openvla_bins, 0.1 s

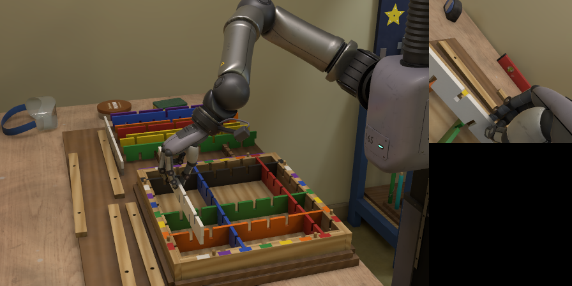R -70 74 1118, -8 92 38, -95 4 -30, 1, tips 12 33 104, 20 46 106, 4 46 105, -8 29 52. Base. Camera 636, 0 -92 -40

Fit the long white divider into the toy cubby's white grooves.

128 131 129 128 128 128 0 128 128 128 128 128 128 128 128 128 128 128 128 128 128 128
